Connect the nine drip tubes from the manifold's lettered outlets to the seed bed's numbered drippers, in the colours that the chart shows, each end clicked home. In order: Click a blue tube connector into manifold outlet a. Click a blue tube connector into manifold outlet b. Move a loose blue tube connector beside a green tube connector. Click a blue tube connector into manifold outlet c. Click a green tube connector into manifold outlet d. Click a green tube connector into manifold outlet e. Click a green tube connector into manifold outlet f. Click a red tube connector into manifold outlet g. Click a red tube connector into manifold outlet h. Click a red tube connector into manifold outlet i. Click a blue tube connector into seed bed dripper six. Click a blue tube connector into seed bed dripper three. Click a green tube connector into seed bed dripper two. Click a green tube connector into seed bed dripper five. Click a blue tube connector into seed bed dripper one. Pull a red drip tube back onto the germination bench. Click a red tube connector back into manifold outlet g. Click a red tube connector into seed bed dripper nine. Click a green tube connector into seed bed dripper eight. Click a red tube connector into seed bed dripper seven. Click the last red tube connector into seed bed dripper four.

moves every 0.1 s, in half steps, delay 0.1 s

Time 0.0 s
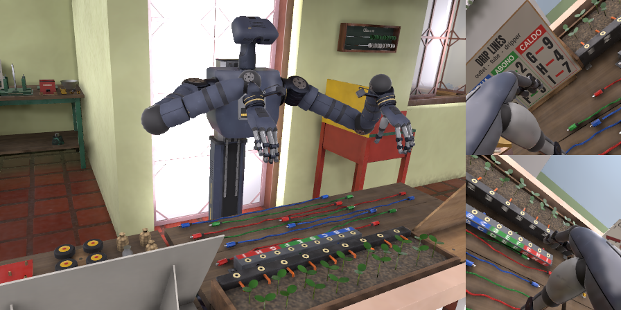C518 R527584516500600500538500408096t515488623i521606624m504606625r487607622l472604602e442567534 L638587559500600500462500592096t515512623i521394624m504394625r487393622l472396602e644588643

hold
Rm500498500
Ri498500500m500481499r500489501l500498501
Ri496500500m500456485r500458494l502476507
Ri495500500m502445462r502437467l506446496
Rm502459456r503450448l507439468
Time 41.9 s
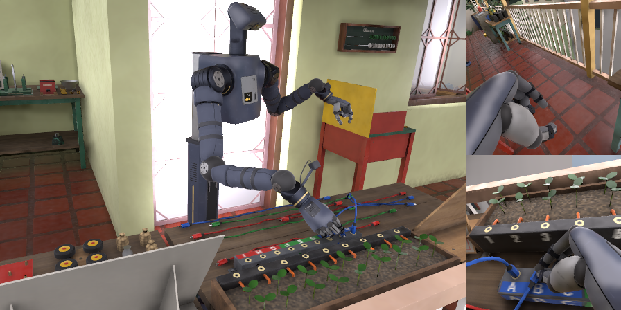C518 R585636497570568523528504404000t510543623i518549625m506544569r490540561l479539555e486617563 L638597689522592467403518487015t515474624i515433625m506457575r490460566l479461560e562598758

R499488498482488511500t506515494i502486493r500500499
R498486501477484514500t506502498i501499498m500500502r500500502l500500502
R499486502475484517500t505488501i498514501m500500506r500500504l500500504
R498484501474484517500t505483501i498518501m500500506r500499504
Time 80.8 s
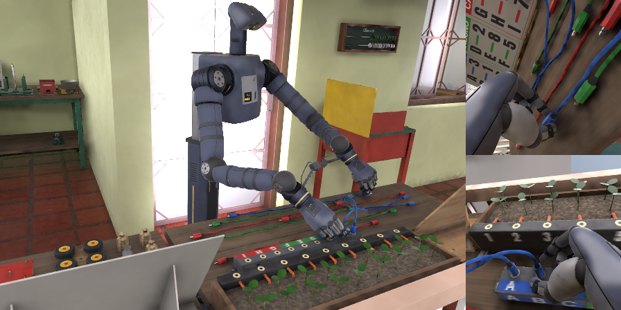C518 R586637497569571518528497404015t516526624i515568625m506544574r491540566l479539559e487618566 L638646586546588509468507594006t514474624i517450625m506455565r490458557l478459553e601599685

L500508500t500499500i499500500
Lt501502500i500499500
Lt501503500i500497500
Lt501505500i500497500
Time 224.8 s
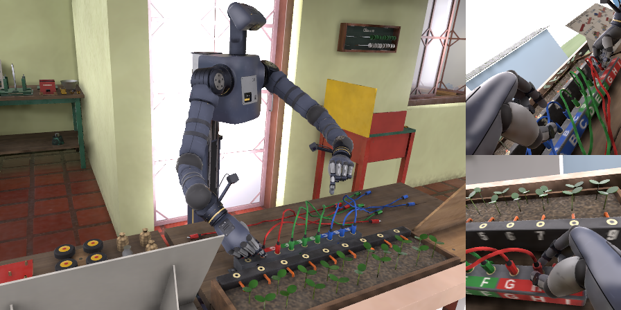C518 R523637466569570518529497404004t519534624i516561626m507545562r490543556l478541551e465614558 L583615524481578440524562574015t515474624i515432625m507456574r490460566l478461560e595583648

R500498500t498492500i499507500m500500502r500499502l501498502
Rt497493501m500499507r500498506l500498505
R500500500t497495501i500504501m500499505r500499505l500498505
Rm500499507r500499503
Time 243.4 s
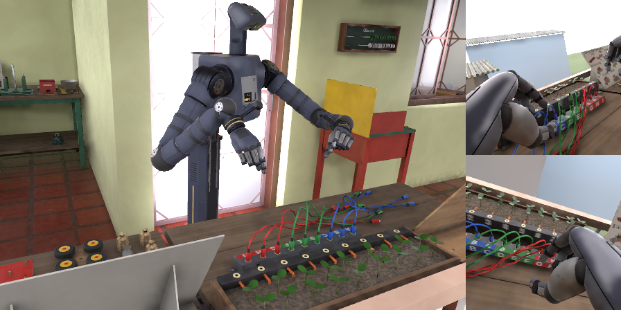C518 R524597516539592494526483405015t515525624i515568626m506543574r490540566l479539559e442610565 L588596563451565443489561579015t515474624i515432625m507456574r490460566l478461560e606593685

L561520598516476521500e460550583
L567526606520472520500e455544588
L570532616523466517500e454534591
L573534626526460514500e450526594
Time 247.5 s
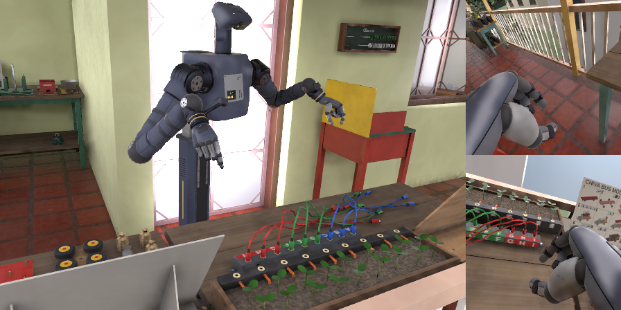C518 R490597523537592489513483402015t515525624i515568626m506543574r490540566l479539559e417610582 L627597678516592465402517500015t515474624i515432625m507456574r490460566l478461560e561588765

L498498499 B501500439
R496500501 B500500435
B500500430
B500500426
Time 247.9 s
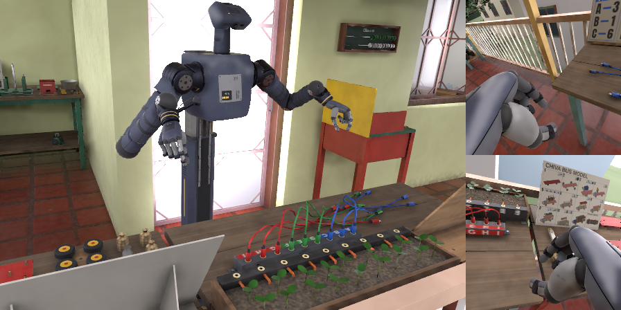C518 R462597524535592482494483402015t515525624i515568626m506543574r490540566l479539559e402610595 L625597650509592462403517518015t515474624i515432625m507456574r490460566l478461560e577588749

L500500500 B500500423
B500500421
B501500419
B501500418
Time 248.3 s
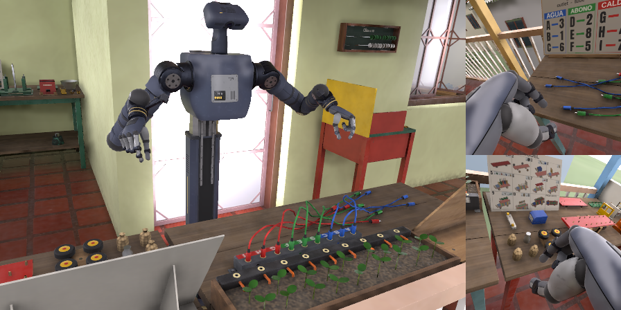C518 R428597532529592474471483406015t515525624i515568626m506543574r490540566l479539559e387610615 L617597616500592461410517541015t515474624i515432625m507456574r490460566l478461560e593588724

B500500418
B500500419
R499498502500502500500 B500500421
B500500423
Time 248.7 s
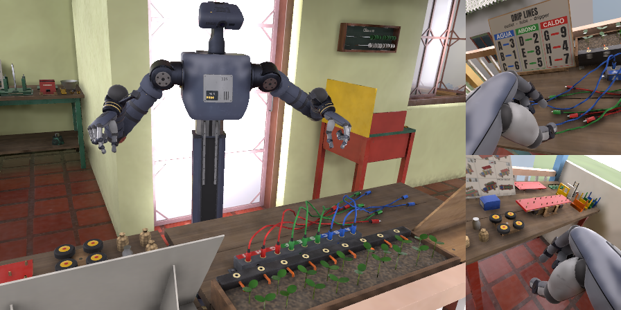C518 R395597549522592468448483416015t515525624i515568626m506543574r490540566l479539559e376610640 L599597583491592462423517562015t515474624i515432625m507456574r490460566l478461560e603587694

B500500426
B500500430
B500500435
R500500500 B500500440
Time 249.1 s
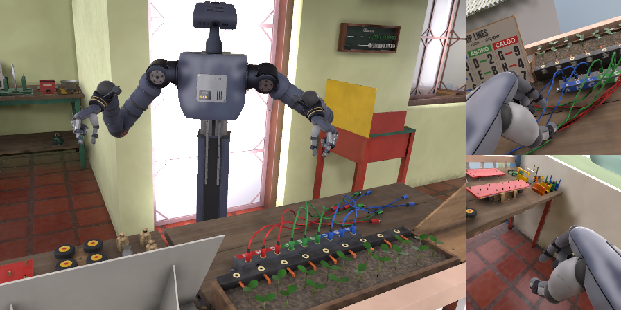C518 R370597571514592463430483430015t515525624i515568626m506543574r490540566l479539559e372610664 L577597559482592466439517577015t515474624i515432625m507456574r490460566l478461560e605587665

B500500446
B500500452
R502500499 B500500459
L502500501 B501500466
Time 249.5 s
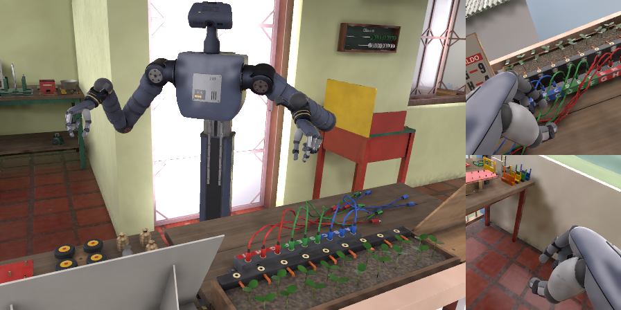C518 R356597590508592462420483442015t515525624i515568626m506543574r490540566l479539559e373610683 L558597545477592469452517586015t515474624i515432625m507456574r490460566l478461560e603587644

B501500474
R501500498 B500500482
B500500490
R500498500500498500500 L502500501 B502500496
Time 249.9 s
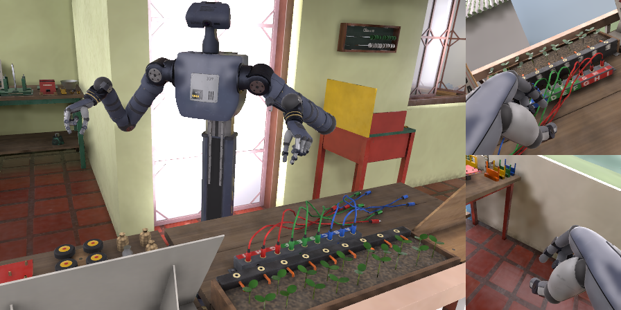C518 R351597599505592461416483448015t515525624i515568626m506543574r490540566l479539559e374610691 L549597540475592471459517589015t515474624i515432625m507456574r490460566l478461560e600588634

B513500500
B528500500
B542500499
R496506486 B550500499
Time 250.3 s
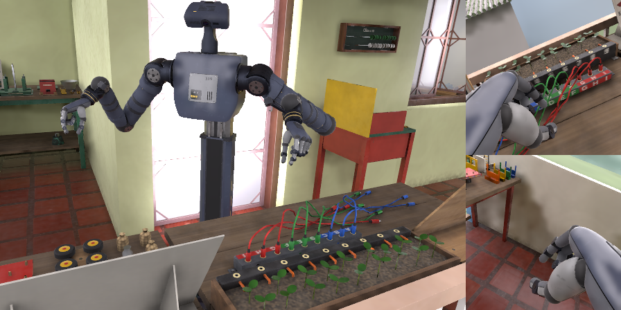C518 R349596592505592461416482448015t515525624i515568626m506543574r490540566l479539559e372610686 L547596533475592470459518589015t515474624i515432625m507456574r490460566l478461560e598588628

B550500499
B544500499
L502496508 B532500499
B517500499
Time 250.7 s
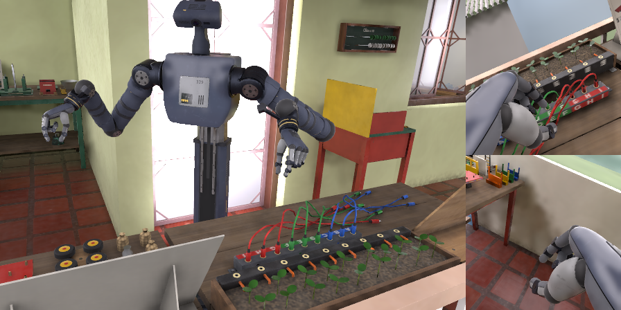C518 R342597571505592462416483448015t515525624i515568626m506543574r490540566l479539559e366610666 L540597511475592471459517590015t515474624i515432625m507456574r490460566l478461560e592588607

hold
hold
hold
hold
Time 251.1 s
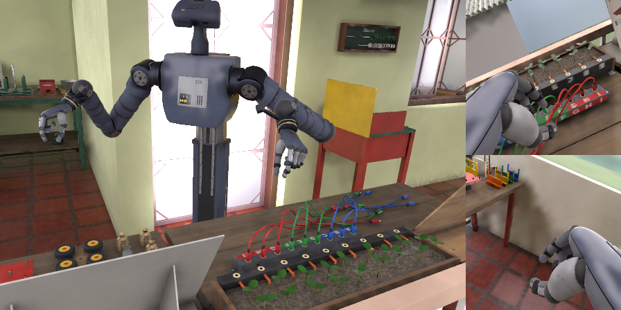C518 R341597570505592461416483448015t515525624i515568626m506543574r490540566l479539559e365610662 L539597510475592471459517590015t515474624i515432625m507456574r490460566l478461560e590588603

hold
hold
hold
L501482504503498495500
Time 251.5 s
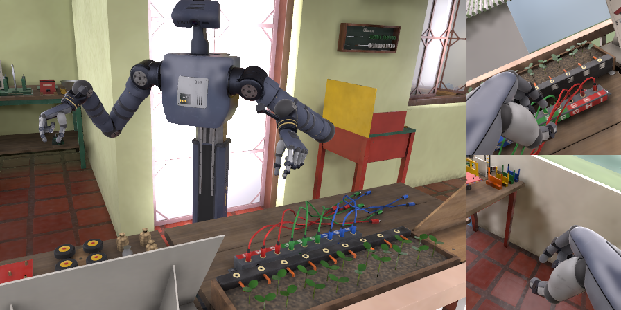C518 R341597569505592461416483448015t515525624i515568626m506543574r490540566l479539559e365610662 L539597509475592471459517590015t515474624i515432625m507456574r490460566l478461560e590588603

L503466503506496490500
L515450510509496487500
L529438525510496485500
L549440543512496484500
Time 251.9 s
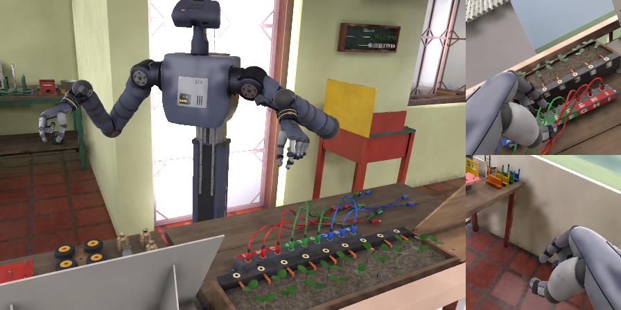C518 R341597569505592461416483448015t515525624i515568626m506543574r490540566l479539559e365610662 L542589511483595475458516589015t515474624i515432625m507456574r490460566l478461560e593583598

L566452555512494484500
L575468563512494482500
L579482564514496482500e494520547
L583494563514496484500e499506566
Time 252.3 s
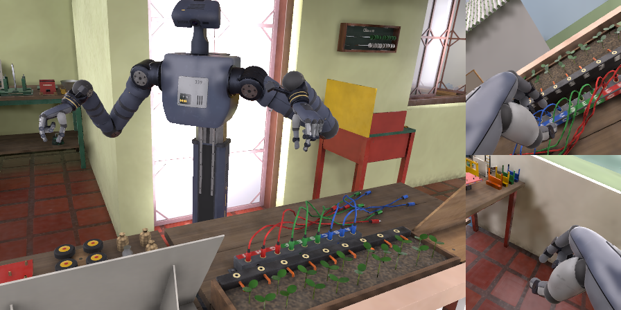C518 R341597569505592461416483448015t515525624i515568626m506543574r490540566l479539559e365610662 L557579524495598482456514589015t515474624i515432625m507456574r490460566l478461560e593583600

L583502565514494484500e504494586
L582508569512494482500e491502585
L581512570512494482500e477520578
L578518568512494482500e469526577
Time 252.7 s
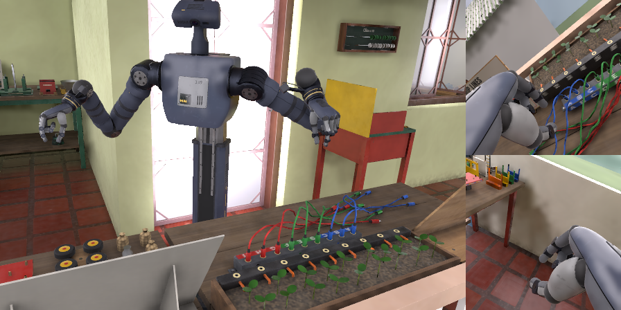C518 R341597570505592461416483448015t515525624i515568626m506543574r490540566l479539559e365610662 L575580539508599491454511588015t515474624i515432625m507456574r490460566l478461560e592585617

L576524567511494480500e463522578
L575528565511494480500e460518577
L577528564512494482500e456518569
L577534562512494482500e450524561
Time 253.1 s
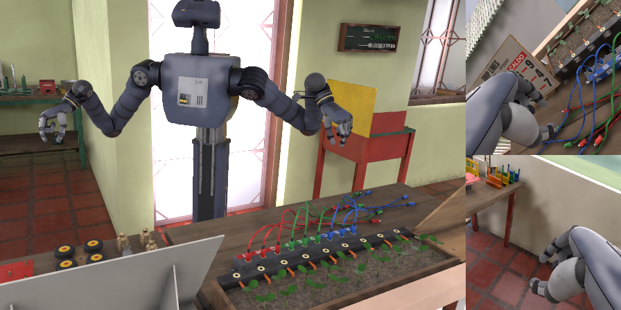C518 R341597569505592461416483448015t515525624i515568626m506543574r490540566l479539559e365610662 L593585554522598501452510587015t515474624i515432625m507456574r490460566l478461560e584590634

L574538561512494482500
L572542562512494482500
L572546560510494483500e443522544
L571550558510494483500e441536526
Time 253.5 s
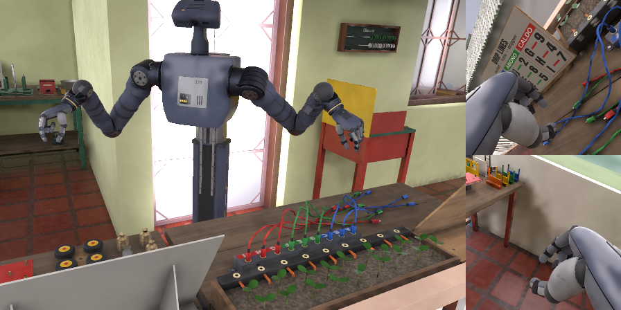C518 R341597569505592461416483448015t515525624i515568626m506543574r490540566l479539559e365610662 L610594568534594511449509586015t515474624i515432625m507456574r490460566l478461560e573594648

L569554556512494482500e445526525
L566560555512494484500
L563566552512496482500
L558572549510496483500
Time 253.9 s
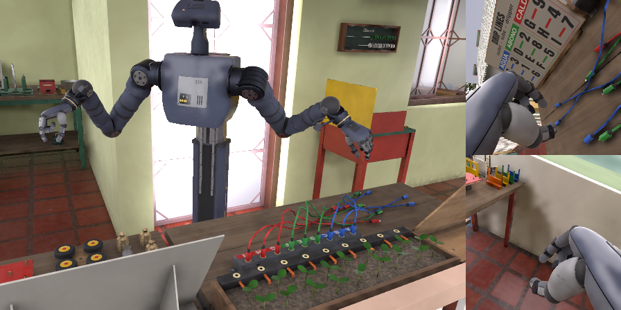C518 R341597569505592461416483448015t515525624i515568626m506543574r490540566l479539559e365610662 L626606581544588520447507584015t515474624i515432625m507456574r490460566l478461560e561599654

L554578546510494483500
L548586539512494482500
L539590531512494482500e465520499
L528582520510494483500e467524492
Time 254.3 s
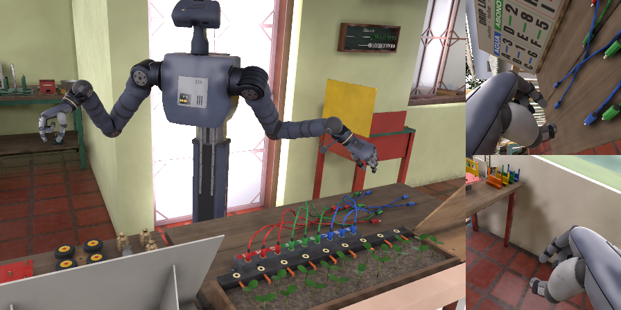C518 R341597569505592461416483448015t515525624i515568626m506543574r490540566l479539559e365610662 L638624591554579530444507583015t515474624i515432625m507456574r490460566l478461560e551603657

L515570509510496483500
L504554501509496485500
L499536498505498488500
L499518498502498493500
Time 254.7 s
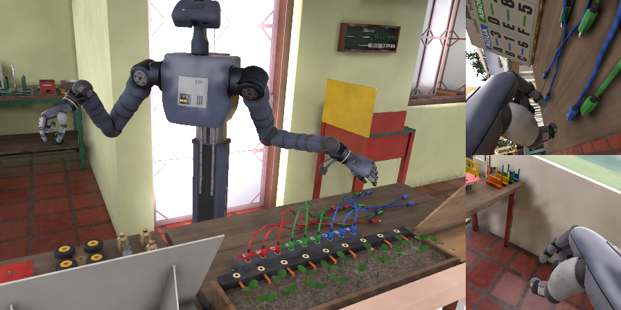C518 R341597569505592461416483448015t515525624i515568626m506543574r490540566l479539559e365610662 L641637593561570537442507581015t515474624i515432625m507456574r490460566l478461560e544609653

L500506500501500498500
hold
hold
L502518501500492500500
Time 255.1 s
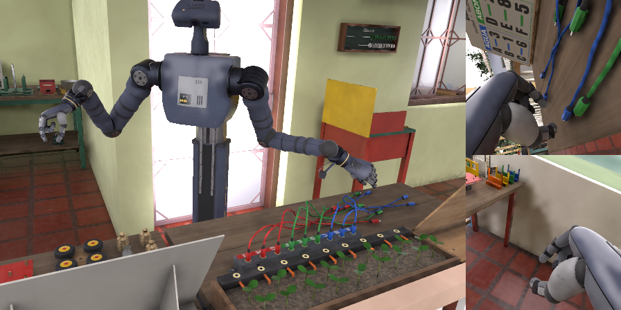C518 R341597570505592461416483448015t515525624i515568626m506543574r490540566l479539559e365610662 L641639594562568538442508581015t515474624i515432625m507456574r490460566l478461560e542611652

L504536501500484500500
L502538499
L502532499
L501526502
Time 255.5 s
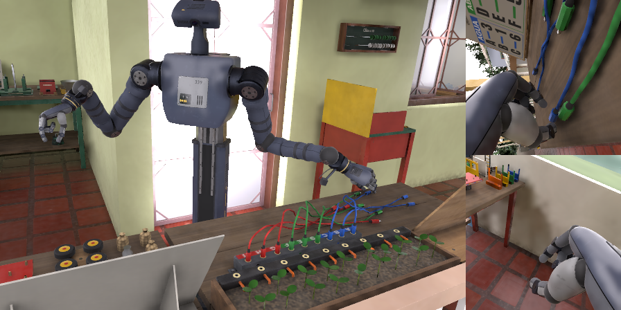C518 R341597569505592461416483448015t515525624i515568626m506543574r490540566l479539559e365610662 L641646594560568542437507577015t515474624i515432625m507456574r490460566l478461560e540615647

L498518501
L498514501
Lt504501501
Lt506502501
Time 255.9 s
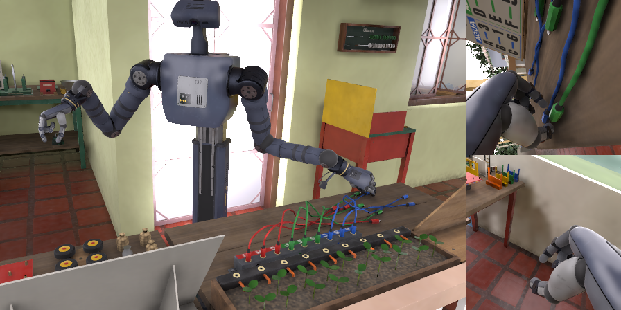C518 R341597569505592461416483448015t515525624i515568626m506543574r490540566l479539559e365610662 L641648594560568542437508577014t511473624i515432625m507456574r490460566l478461560e539616646

Lt505498501i500504500
Lt505496501i501505500
Lt505495500i501505500
Lt505494500i501506500
Lt504493500
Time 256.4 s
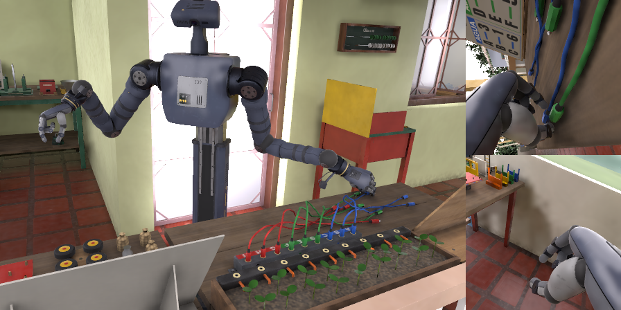C518 R341597570505592461416483448015t515525624i515568626m506543574r490540566l479539559e365610662 L641648594560568542437508577012t511472625i515435626m507456574r490460566l478461560e539616646

Li501507500
Lt504494500i501508499
Lt504493500i501509499
Li501510499
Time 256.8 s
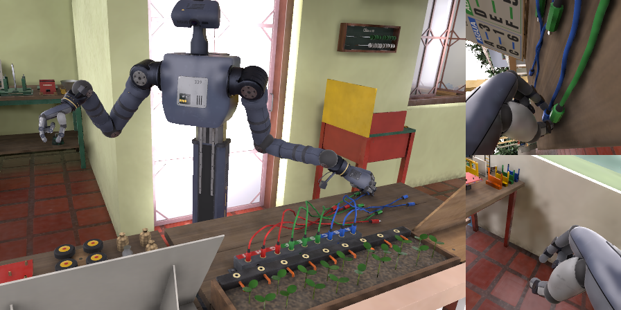C518 R341597570505592461416483448015t515525624i515568626m506543574r490540566l479539559e365610662 L641648593560568542437508577005t511467625i515438627m506456574r490460566l478461560e539616646

Lt503498500
Lt504494498i502510497l501500499
Lt504489496i502514495m500500497r500500498l501500498
Lt504485495i503517493r500500497l501500497
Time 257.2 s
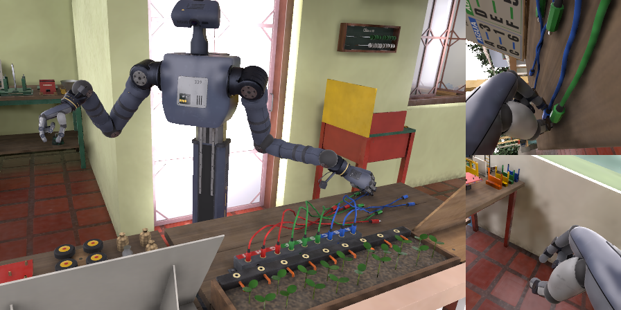C518 R341597570505592461416483448015t515525624i515568626m506543574r490540566l479539559e365610662 L641648593561568542437509577002t512465625i515440627m506456574r490460566l479461560e539616646

Lm500500497
Li503519494m500500497r500500497l501500497
Lm500500497r500500497
hold
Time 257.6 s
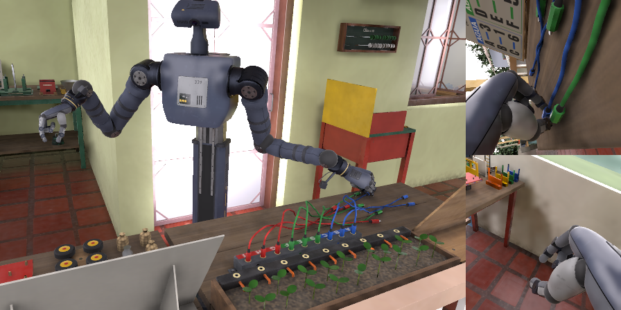C518 R341597569505592461416483448015t515525624i515568626m506543574r490540566l479539559e365610662 L641648593561568542437509577000t512463624i515440627m507456571r490460563l479461557e539616646

Lm500500497r500500497l500500498
L499508504499498504500t504484495i504520492m500500497l500500498
L501494502495498512500t504483494i504522491m500500497r500499497l500500498
L499476496490500517500t504482494m500500497l500499498
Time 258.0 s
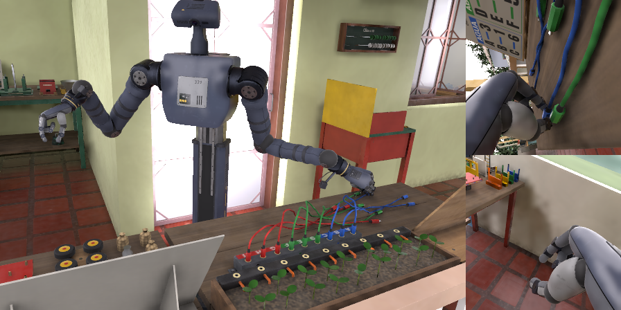C518 R341597569505592461416483448015t515525624i515568626m506543574r490540566l479539559e365610662 L641648593560568542437509577000t512463624i515440627m507456567r491460559l479461554e539616646

L493454481487502520500m500500497
L482440463484502525500t503486496i503515495m500499498r499499499
L467440445482502525500t502487496i502513496m500499498l500499499
L459448432482502525500t502488497i502511497r499499499
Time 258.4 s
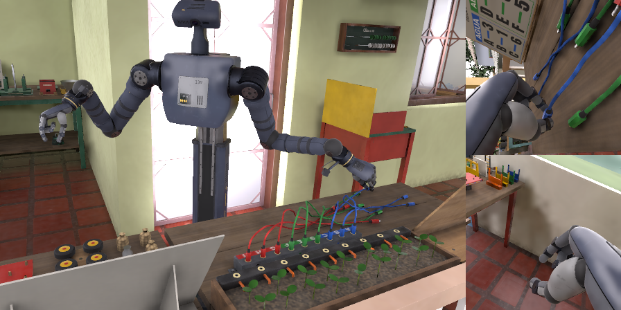C518 R341597570505592461416483448015t515525624i515568626m506543574r490540566l479539559e365610662 L639639589549580534436506577001t513465625i516442626m507456563r491459557l479460552e546611649

L453458425482502527500t502486496i502513496r500499499l500499499
L447464425480502528500t502485495i502515494r500498499l500499499
L444470428480502526500t502490497i501511496
L442474430482502525500t503488496i502513495
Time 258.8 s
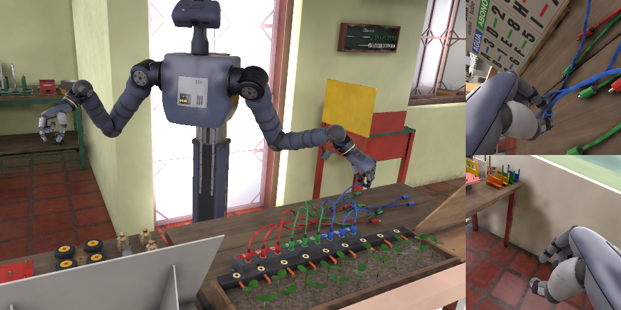C518 R341597569505592461416483448015t515525624i515568626m506543574r490540566l479539559e365610662 L628630573532592521436505577001t512464625i516441627m507455562r490458556l478459551e553612642

L438478431482502525500t503489497i502511497
L436480432480502526500m500500501l500500501
L435482433480500526500
L435482434482500525500r500500501
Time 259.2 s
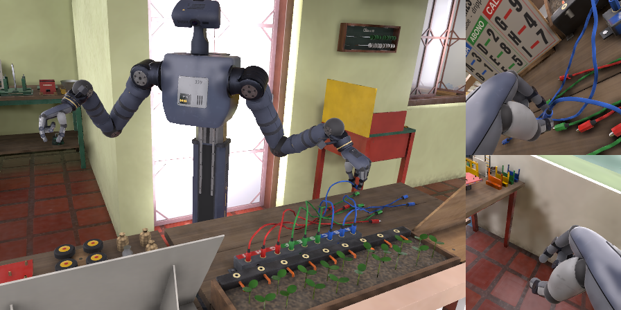C518 R341597569505592461416483448015t515525624i515568626m506543574r490540566l479539559e365610662 L614625557514599507437504577002t513465625i516441627m507455562r490457556l478458551e555615633

L434482437482502525500
L432484437480502526500
L430484438480500526500
L428484440480498526500
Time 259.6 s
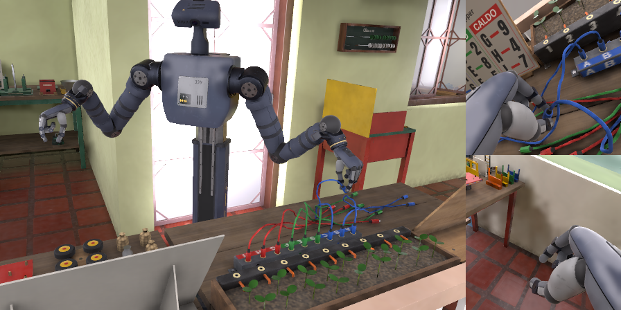C518 R341597569505592461416483448015t515525624i515568626m506543574r490540566l479539559e365610662 L598621542495600492437503577002t513465625i516441627m507455563r490457557l478458551e553619622

L428484440479498524500
L428482440479498524500
L429482442479496524500
L429482442479494524500e472510474
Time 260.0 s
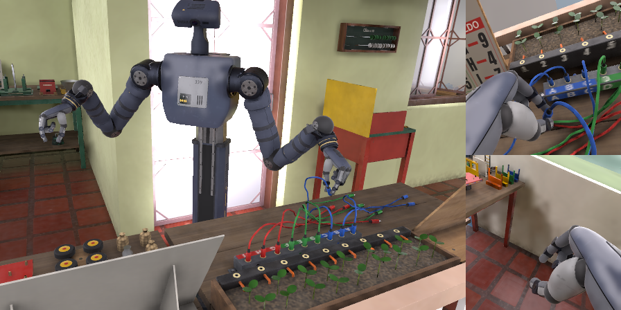C518 R341597569505592461416483448015t515525624i515568626m506543574r490540566l479539559e365610662 L581617528477594477435502576002t513465625i516441627m507455563r490457557l478458551e546623611

L428482440481492524500e484506488
L428482440481488522500t502488496i501512496e493502496
L428480440480484520500t502489497i501511497e495502497
L430478440482480517500e494502487
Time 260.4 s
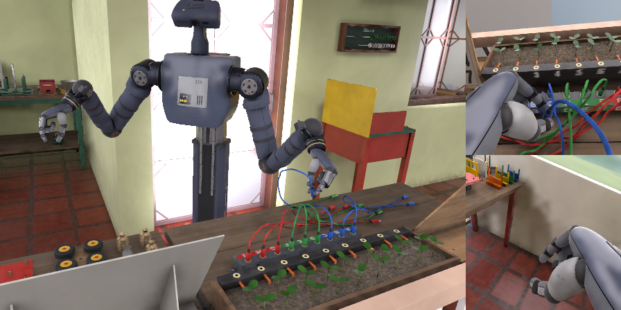C518 R341597569505592461416483448015t515525624i515568626m506543574r490540566l479539559e365610662 L565613514463585462430502571002t512465625i516441627m507455563r490457557l478458551e542625607

L432476437485476514500t503489497e487504468
L433474433488472509500i502511496e485502452
L436472430491470506500e476500434
L441472427493470506500e479494421
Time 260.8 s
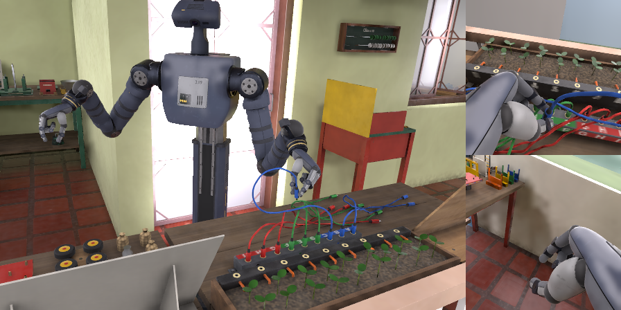C518 R341597570505592461416483448015t515525624i515568626m506543574r490540566l479539559e365610662 L549608500463575446418501557002t513465625i516441627m507455563r490457557l478458551e540625601

L452472420493470506500e470488409
L465472416495470503500e454482403
L483480411498468501500e452476405
L503494408498468501500e461472415
